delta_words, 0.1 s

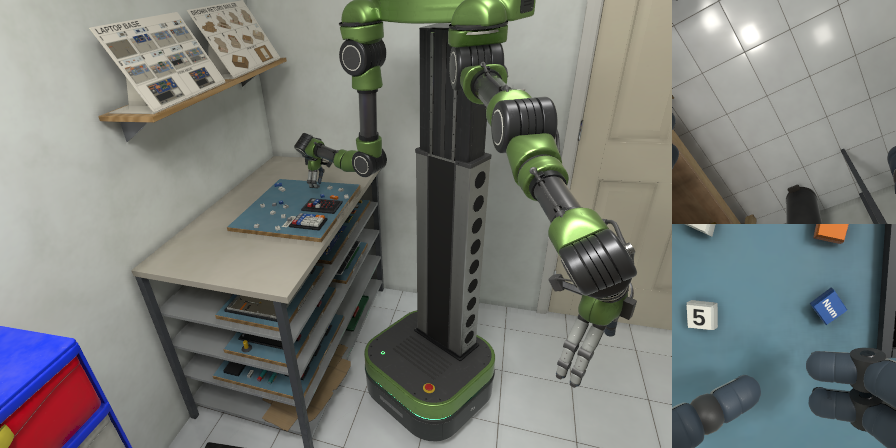R -165 848 1862, 0 100 0, -36 0 -93, 25, tips 0 -22 129, 12 21 131, -12 21 130. L 382 611 560, 0 100 1, 78 0 63, 126, tips 0 75 145, 12 -74 147, -12 -74 147. Base. Camera 906, -5 49 87, 100 10 0

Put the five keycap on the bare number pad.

R right 43 down 6 away 30 cw 10 open 1t500500500i500501500m500500500 L right 0 B500500500
